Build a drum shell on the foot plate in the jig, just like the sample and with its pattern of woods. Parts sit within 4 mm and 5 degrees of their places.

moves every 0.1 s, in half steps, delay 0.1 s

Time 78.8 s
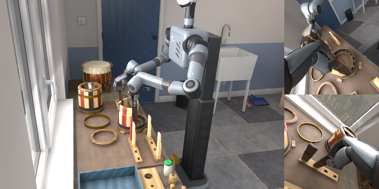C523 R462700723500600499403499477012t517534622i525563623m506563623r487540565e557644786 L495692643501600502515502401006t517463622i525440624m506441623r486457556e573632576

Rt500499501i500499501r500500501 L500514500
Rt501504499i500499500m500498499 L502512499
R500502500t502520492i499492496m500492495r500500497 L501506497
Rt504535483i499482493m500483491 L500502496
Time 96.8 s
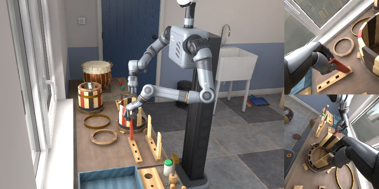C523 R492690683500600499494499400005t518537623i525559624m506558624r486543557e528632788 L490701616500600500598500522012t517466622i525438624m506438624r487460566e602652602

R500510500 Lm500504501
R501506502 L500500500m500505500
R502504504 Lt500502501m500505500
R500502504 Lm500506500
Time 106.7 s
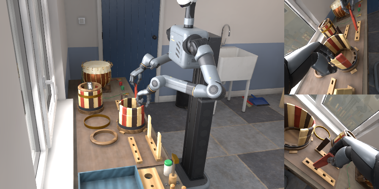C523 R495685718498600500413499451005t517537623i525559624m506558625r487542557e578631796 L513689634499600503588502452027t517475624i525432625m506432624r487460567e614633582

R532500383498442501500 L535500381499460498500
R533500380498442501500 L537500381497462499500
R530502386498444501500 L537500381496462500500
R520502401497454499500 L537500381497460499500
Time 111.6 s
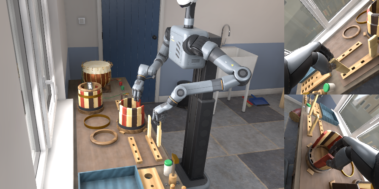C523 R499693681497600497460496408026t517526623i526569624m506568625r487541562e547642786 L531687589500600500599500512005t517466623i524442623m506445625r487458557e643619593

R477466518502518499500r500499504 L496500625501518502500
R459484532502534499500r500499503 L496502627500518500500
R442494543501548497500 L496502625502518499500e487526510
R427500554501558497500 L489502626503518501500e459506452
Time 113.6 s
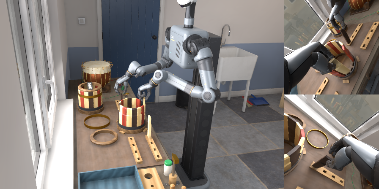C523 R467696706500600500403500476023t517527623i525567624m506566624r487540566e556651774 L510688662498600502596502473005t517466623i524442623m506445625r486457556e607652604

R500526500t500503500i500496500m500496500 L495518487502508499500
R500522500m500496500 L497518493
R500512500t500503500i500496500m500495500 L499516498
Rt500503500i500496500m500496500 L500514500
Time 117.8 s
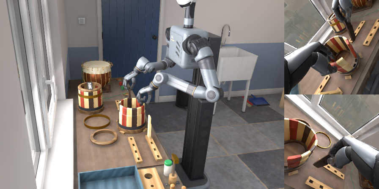C523 R492685698499600499404499472005t517535623i524557624m506556624r486543557e570650776 L513689648499600502599501486026t517475624i525432625m506432625r487460567e617647601

R609500440501494502500e548498486 L529518388497454499500
R591500428500494500500e532510467 L526530396497456499500
R554502415500494500500e505526444 L520530418497466499500
R514504410e482536430 L512524445499478498500
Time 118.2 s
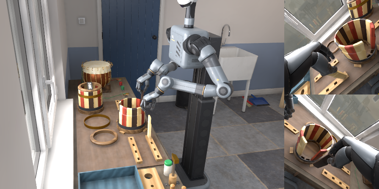C523 R510685685497600500405497468005t517535623i524557624m506556624r486543557e577652769 L518693628499600501599500515026t517475624i525432625m506432625r487460567e629641604

R491506426e473532435 L504514472499488498500
R485506448497498499500 L501506491
R490504472
R495500489
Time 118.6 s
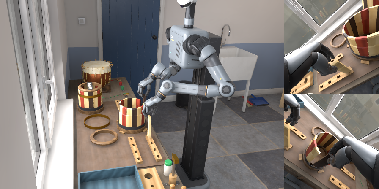C523 R509686671497600499406497467005t517535623i524557624m506556624r486543557e572657759 L519696622500600501597499523026t517475624i525432625m506432625r487460567e630641605

R498498496
hold
hold
R498504496502500499500 L497506499t500499500i500501500m500501500
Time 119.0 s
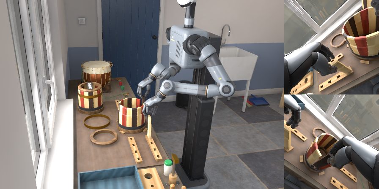C523 R509686670497600499406497467005t517535623i524557624m506556624r486543557e572657758 L519695623500600500597500522026t517475624i525432625m506432625r487460567e630641605

R498508490504502498500 L498512501501500502500t500493499i500504499m500503499r500500499
R499514487504502498500 L498520501t500497500i500503500m500503500r500501500
R499518487 L500526500t500496499i500503499m500502499r500501500e498502501
R499520492502500499500 L499520498t501486496i499508498m500507498r500500498e497502499
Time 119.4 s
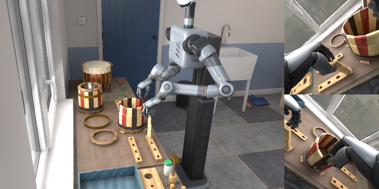C523 R508689667498600501405499468005t517535623i524557624m506556624r486543557e571658755 L519700623499600501597500522019t517470623i525435624m506435624r487460566e630642606

R499518498 L499512498t500497500i500504500m500504500r500499500
R500514500 Lt500500501m500503501
R501510502 Lt500498500m500501500r500500501
R503506501 Lt502480493i499510497m500510496r500500498
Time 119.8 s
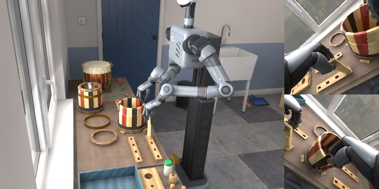C523 R508692667498600502405499468005t517535623i524557624m506556624r486543557e571658755 L519701623499600501597500522011t517467623i525439624m506439624r487459566e630642606

R504504500 Lt504467485i499517493m500516492r500500497
R504502500 Lt504468484i499518492m500516492r500500497
R504502500 Li499518492m500516492r500500497
R503506501 Lt505469484r500500497
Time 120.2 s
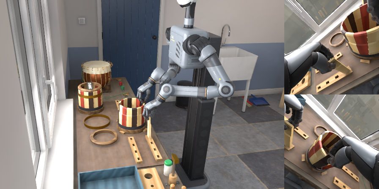C523 R509693667498600502405499468005t517535623i524557624m506556624r486543557e571658755 L519701623499600501597500522005t516462622i525440624m506441624r487459563e630642606

R501510502 Lm500517492r500500497
R500514500 Lr500500497
R500518500
R498518501t506535483 Lr500499498
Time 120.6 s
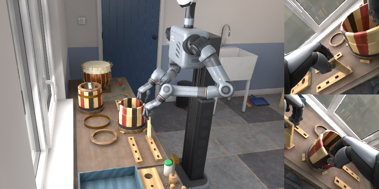C523 R509696667498600502405499468005t517535623i524557624m506556624r486543557e571658756 L519701623499600501597500522005t516462622i525440624m506441624r487459559e630642606

R498514501
R500506500
Lr500499499
hold
hold
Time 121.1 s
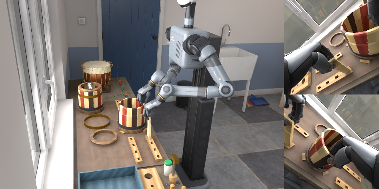C523 R509698667498600502405499468006t517534623i524558624m506556624r486543557e571658756 L519701623499600501597500522005t516462622i525440624m506441624r486458557e630642606

Rt503519493i499490496m500491495
Rt500499500i500499500m500499500
Ri500501500m500501500
Rt500499500i500502500m500502500
Rt500499500i500502500m500502500
R500502500t500498500i500503500m500503500
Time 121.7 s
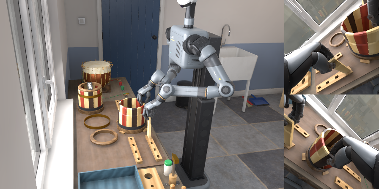C523 R509698667498600502405499468010t517532623i525560625m506558625r486543557e571658756 L519701623499600501597500522005t516462622i525440624m506441624r486458557e630642606

Rt500492500i501508500m500510500r500499504
Rt500494500m500509500r500498506
Rr500498507
Rr500499505
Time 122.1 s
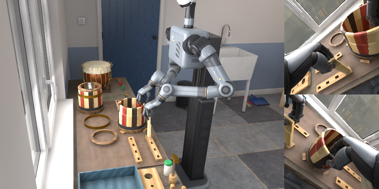C523 R509698667498600502405499468025t517526623i525567625m506568625r487541562e571658756 L519701623499600501597500522005t516462622i525440624m506441624r486458557e630642606

Rr500500504
hold
hold
hold
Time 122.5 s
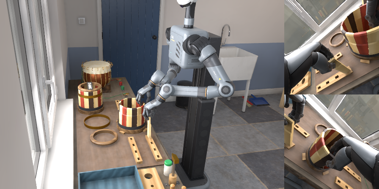C523 R509698667498600502405499468026t517525623i525568625m506568625r487541566e571658756 L519701623499600501597500522005t516462622i525440624m506441624r486458557e630642606

R500494500
R500482500
R498470501
R494462502
R479462507500496500500t500502500i500499500m500499500 L500498500
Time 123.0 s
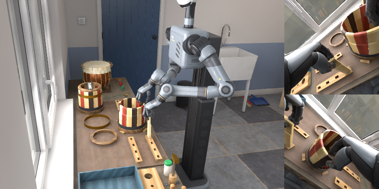C523 R509693667498600501405499468026t517525623i525568625m506568625r487541566e571658755 L519701623499600501597500522005t516462622i525440624m506441624r486458557e630642606

R453466513501490497500t500506499i500497499m500497499r500500499 L500496500
R425476523502486495500t500502500i500499500m500499500r500500501e445502508 L501482502
R400488531501482493500t500505499i500497499m500497499r500500499e426500515 L499460503
R385498537501478493500t500498500i500501500m500500501r500500501 L498446505
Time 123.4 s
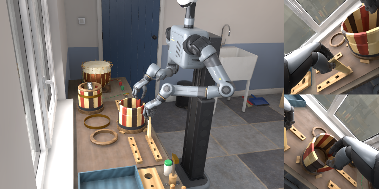C523 R494687672501600502409502458020t517529623i525566624m506566624r487541566e561658757 L519697623499600501597501522005t516462622i525440624m506441624r486458557e630641605

R382504538502476495500 L500438511500498500500
R383520536502476495500t500497501m500501500 L502448525500494500500
R383546536502476495500 L506472545500492500500t506469484i498518492r500499499
R383568538502478495500 L507490569500488500500
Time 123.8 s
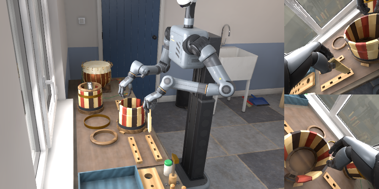C523 R471691679505600505417507444023t517527623i525567624m506566625r487541567e542655759 L519687627499600501597501525005t516462622i525440624m506441624r486458557e630643608

R388586538502478495500 L505500591500486500500e486532560
R399596533500480496500 L506502608498486501500e481532569
R412600528501484497500 L508502618498484501500e480528578
R438598522502488499500 L508502624500484500500
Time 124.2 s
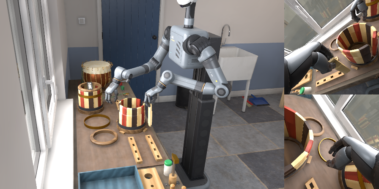C523 R447709686508599508428511432023t517527624i525567624m506566624r487541567e526650757 L521686647498600500593502535005t517463622i525440624m506441624r486457556e627649623

R468596511 L502502625500484500500
R491582504500498500500 L486502612500486500500e442530559
R503558501500498500500 L466502590501488502500e425530544
R504534498 L455504560502490499500e435522547
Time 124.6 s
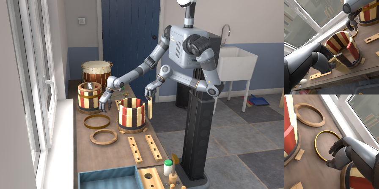C523 R440727689509599508431512429023t517527624i525567624m506566624r487541567e522649750 L519686673497600499589503546005t517463622i525440624m506441624r486457556e615655638

R504516498 L456502535
L466500518502498499500
L483500507
L494500500
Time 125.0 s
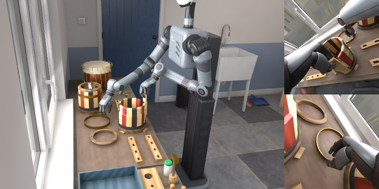C523 R440730689508599508431512429023t517527624i525567624m506566624r487541567e522649750 L511686680498600499587502550005t517463622i525440624m506441624r486457556e607657644

hold
hold
hold
R500500500
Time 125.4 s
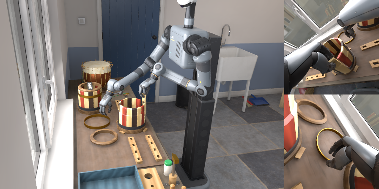C523 R441730689508599509431512429023t517527624i525567624m506566624r487541567e522649750 L510687680498600499587502549005t517463622i525440624m506441624r486457556e607657644

hold
L504500498499496503500
L504498498499494503500
L502498499499494503500
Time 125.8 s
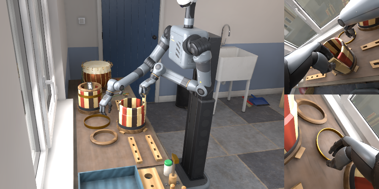C523 R441730689508599509431512429023t517527624i525567624m506566624r487541567e522649749 L511686680496600499585504552005t517463622i525440624m506441624r486457556e608657644

L494496496499496503500
L482498488e484504492
L478500483e474508480
L481504486e476508478
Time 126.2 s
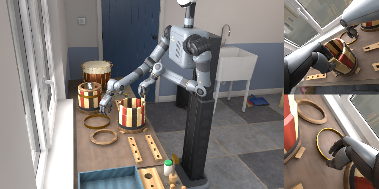C523 R441730689508599509431512429023t517527624i525567624m506566624r487541567e522649749 L508686678496600498585505553005t517463622i525440624m506441624r486457556e605658642

L490508491e484506483
L497512497
L500516500
L500520500
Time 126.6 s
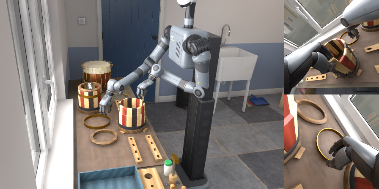C523 R441730689508599509431512429023t517527624i525567624m506566624r487541567e522649749 L506690677496600498585505553005t517463622i525440624m506441624r486457556e603658640

L500518500
L500514500
L502510499
hold
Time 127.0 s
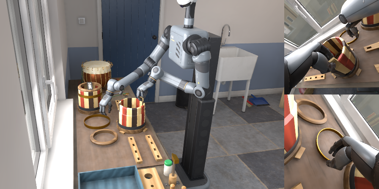C523 R441730689508599509431512429023t517527624i525567624m506566624r487541567e522649749 L506693677496600498585505553005t517463622i525440624m506441624r486457556e603658639

L503502501
L503502503
L503504503
L501508502
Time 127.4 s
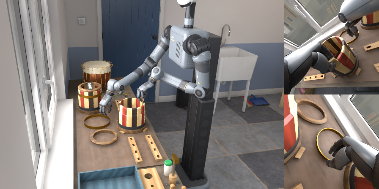C523 R441730689508599509431512429023t517527624i525567624m506566624r487541567e522649749 L507693677496600498585505553005t517463622i525440624m506441624r486457556e604658639

L500512500
L499516498
L499518498
L499516498
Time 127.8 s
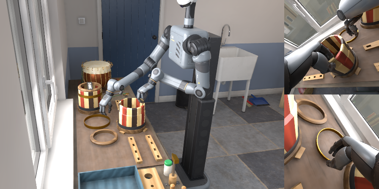C523 R441730689508599509431512429023t517527624i525567624m506566624r487541567e522649749 L507697677496600498585505553005t517463622i525440624m506441624r486457556e604658639

L500510500
hold
hold
hold
R500506500 Lt502484494i499510497m500509496
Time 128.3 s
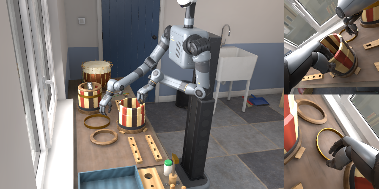C523 R441730689508599509431512429023t517527624i525567624m506566624r487541567e522649749 L507698677496600498585505553005t517463622i525440624m506441624r486457556e604658638

R499512498t500502500i500499500m500498500 Lt500501500i500501500m500501500
R499522498t500503499i500501500m500499500 Li500499500m500499500
R497530499t501511498i500497500m500496499r500500498 Lt500501500i500498500m500498500
R500532500t500504500m500496500r500499500 Lt500501500i500498500m500498500
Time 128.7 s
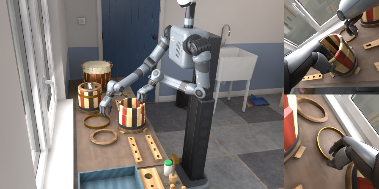C523 R440735688508599509431512429014t517533623i525566624m506564624r487541566e521649747 L507698677496600498585505553010t517465623i525438624m506439624r486457556e604658638

R500526500t500502501m500496501 L500500500t500502500i500498500m500497500
R500516500t499501501i500497501m500496501r500500501 L500488500t500509500i501493500m500493500r500502504
R500508500t500503500i500497500m500495500 L500476500i501494500m500494500r500501505
Rt500504500i500495500m500494500 L497464497t500506501i500497500r500501505e486504488
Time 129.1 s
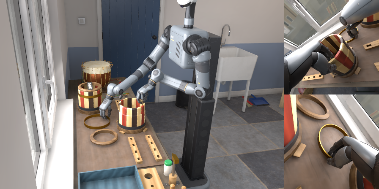C523 R440739688508599508431512429008t517535623i525562625m506558625r487540567e520649744 L507694677496600499585505553024t517473623i525432624m506433624r487458560e604658639

Rt500504500i499495500m500494500 L494458490t500504501i500499500m500498500r500501505e475506476
R500498500t500504500i500496500m500495500 L483462468504502494500t500505500i500496500m500496500r500501505e470506469
R500492500t500501500i500495500m500499499 L471470445506504489500t500504500m500496500r500501504e460506451
R500480500t500499500i500495500 L457478423509506485500e447502429
